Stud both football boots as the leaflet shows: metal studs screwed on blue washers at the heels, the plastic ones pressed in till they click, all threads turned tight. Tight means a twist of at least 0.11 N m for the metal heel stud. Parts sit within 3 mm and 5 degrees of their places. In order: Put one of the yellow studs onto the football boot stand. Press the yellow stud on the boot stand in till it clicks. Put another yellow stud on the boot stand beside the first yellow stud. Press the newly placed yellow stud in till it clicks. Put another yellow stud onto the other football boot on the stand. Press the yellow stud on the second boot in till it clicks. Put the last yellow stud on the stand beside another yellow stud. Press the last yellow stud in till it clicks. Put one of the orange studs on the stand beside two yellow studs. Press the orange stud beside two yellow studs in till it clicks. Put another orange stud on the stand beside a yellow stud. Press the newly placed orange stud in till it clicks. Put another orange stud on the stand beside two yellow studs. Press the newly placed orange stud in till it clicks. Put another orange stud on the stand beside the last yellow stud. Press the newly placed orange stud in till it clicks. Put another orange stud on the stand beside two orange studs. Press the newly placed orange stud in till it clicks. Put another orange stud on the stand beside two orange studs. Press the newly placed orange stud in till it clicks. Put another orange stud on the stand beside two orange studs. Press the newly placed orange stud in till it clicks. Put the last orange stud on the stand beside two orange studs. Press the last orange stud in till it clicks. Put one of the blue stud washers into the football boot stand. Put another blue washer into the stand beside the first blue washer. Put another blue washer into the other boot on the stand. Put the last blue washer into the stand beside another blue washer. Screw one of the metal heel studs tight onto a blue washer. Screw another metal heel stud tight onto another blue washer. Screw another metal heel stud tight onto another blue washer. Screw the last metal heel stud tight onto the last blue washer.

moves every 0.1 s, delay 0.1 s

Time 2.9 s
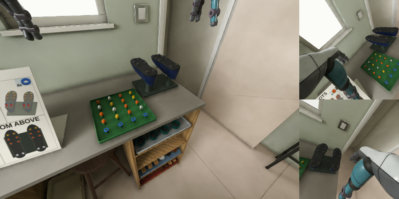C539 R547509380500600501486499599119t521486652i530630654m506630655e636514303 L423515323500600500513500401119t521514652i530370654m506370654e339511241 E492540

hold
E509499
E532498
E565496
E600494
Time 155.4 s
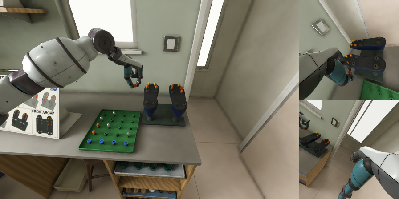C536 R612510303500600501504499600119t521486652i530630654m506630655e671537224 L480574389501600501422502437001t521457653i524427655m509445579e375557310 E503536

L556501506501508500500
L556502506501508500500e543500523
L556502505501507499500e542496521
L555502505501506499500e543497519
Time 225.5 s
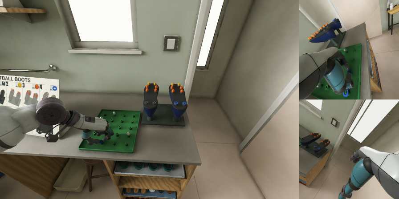C536 R612510303500600501504499600119t521486652i530630654m506630655e671537224 L442622336500600500410500457004t524460633i527428636m508445582e334561251 E503536

L500495500
L500490500
L501485500
L504477502e501492506
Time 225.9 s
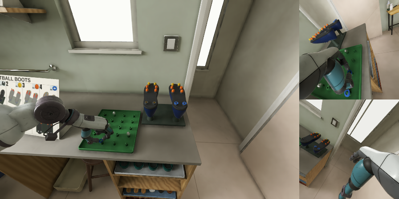C536 R612510303500600501504499600119t521486652i530630654m506630655e671537224 L442619336500600500410500457004t524461633i527429636m508445581e334561251 E503536

L509469505e503496511
L517462509e508500521
L525459513
L531457516
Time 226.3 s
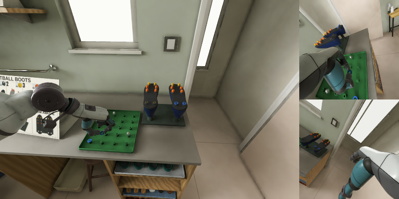C536 R612510303500600501504499600119t521486652i530630654m506630655e671537224 L447606338500600500410500457004t524461634i527429636m508445581e335560256 E503536

L533458517
L534458518
L534458517e526498545
L535459518e528494545
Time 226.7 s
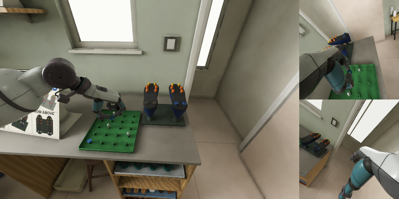C536 R612510303500600501504499600119t521486652i530630654m506630655e671537224 L461589345500600500410500457004t524461634i527429636m508445581e344562273 E503536

L536462519
L540470521
L545481523
L548491525
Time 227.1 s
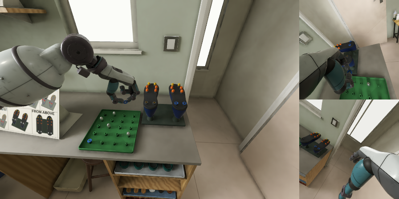C536 R612510303500600501504499600119t521486652i530630654m506630655e671537224 L477574354500600500410500457004t524461634i527429636m508445581e357560292 E503536

L550498525e542500538
L549503525e542501534
L546509524e540503529
L537516519e531507520
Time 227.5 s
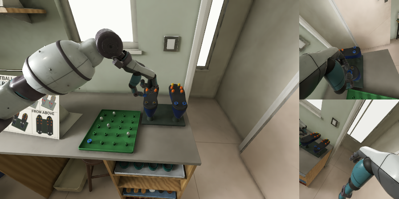C536 R612510303500600501504499600119t521486652i530630654m506630655e671537224 L497574364500600499410499457004t524461634i527429636m508445581e375560309 E503536

L524522513
L511524506
L502523502
L499517500
